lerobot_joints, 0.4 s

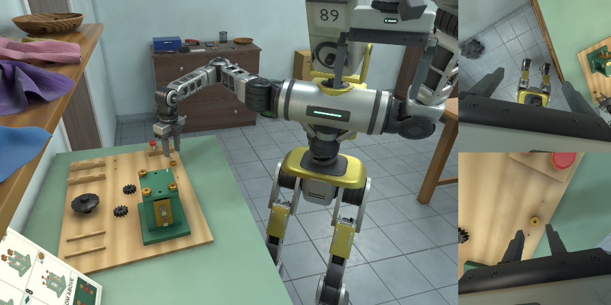R joints 90 134 -94 125 -92 86 -86, 140 -515 896, 0 0 -100, -98 21 0, 41. L joints 160 4 -140 57 -17 109 -148, 392 95 1305, 0 0 -100, 0 -100 0, 110. Torso joints 370. Base. Camera 969 80 1486, -78 -35 -51, -40 91 0
{"right_j1.pos": 89.6, "right_j2.pos": 133.7, "right_j3.pos": -94.0, "right_j4.pos": 124.9, "right_j5.pos": -92.2, "right_j6.pos": 86.2, "right_j7.pos": -86.5, "right_grip.pos": 37, "left_j1.pos": 160.4, "left_j2.pos": 4.1, "left_j3.pos": -139.8, "left_j4.pos": 56.9, "left_j5.pos": -16.5, "left_j6.pos": 109.4, "left_j7.pos": -147.9, "left_grip.pos": 100, "t1.pos": 370.3, "forward.pos": 0.0, "left.pos": 0.0, "turn_left.pos": 0.0}

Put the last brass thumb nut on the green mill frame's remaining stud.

{"right_j1.pos": 89.2, "right_j2.pos": 134.2, "right_j3.pos": -96.0, "right_j4.pos": 124.5, "right_j5.pos": -93.4, "right_j6.pos": 84.2, "right_j7.pos": -90.9, "right_grip.pos": 37, "left_j1.pos": 160.4, "left_j2.pos": 4.1, "left_j3.pos": -139.8, "left_j4.pos": 56.9, "left_j5.pos": -16.5, "left_j6.pos": 109.5, "left_j7.pos": -147.9, "left_grip.pos": 100, "t1.pos": 370.3, "forward.pos": 0.0, "left.pos": 0.0, "turn_left.pos": 0.0}
